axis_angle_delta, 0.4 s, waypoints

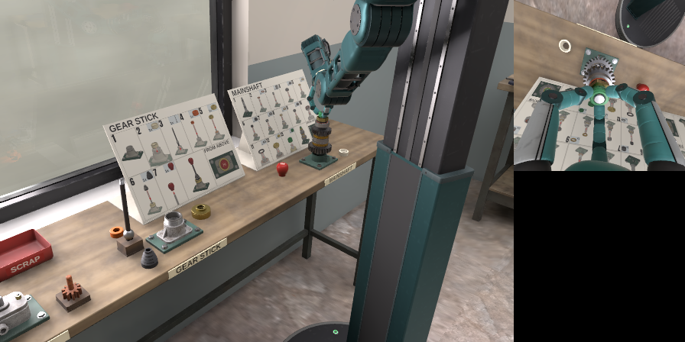R -148 -502 197, 1 1 -100, 99 17 1, 23, tips 0 -20 151, 17 10 151, -17 10 151. Base. Camera 720 752 739, -39 -80 -46, -90 43 2

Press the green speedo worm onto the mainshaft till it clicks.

position: 0.0 0.0 0.4; rotation: 0.85 -0.51 0.13 0.1; gripper: 0.8; thumb: 0.0 2.6 -1.5; index: -3.3 -1.9 -2.6; middle: 3.3 -1.9 -2.5
base: 0.0 0.0 0.0
